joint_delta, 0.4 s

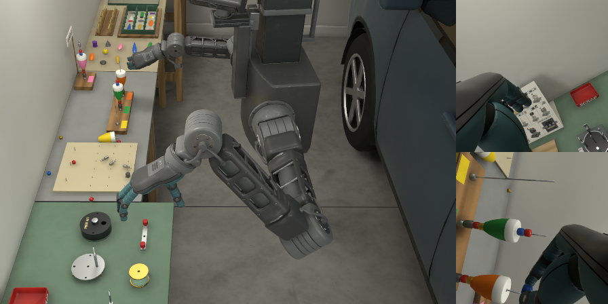R joints -44 45 42 117 49 -31 -58, 430 -614 194, 50 -66 -55, 80 60 1, 2, tips 15 34 125, 16 58 126, 7 44 67, -10 41 59. L joints -13 86 63 104 90 -104 10, 382 529 551, 0 0 -100, -100 0 0, 96, tips 15 12 123, 21 -106 124, 4 -106 125, -13 -107 122. Torso joints 451. Base. Camera 375 1339 1389, -14 -75 -65, -99 15 4

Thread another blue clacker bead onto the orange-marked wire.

R562465450485367590469498t501507498i501494499m500500500r500500500 B500500500
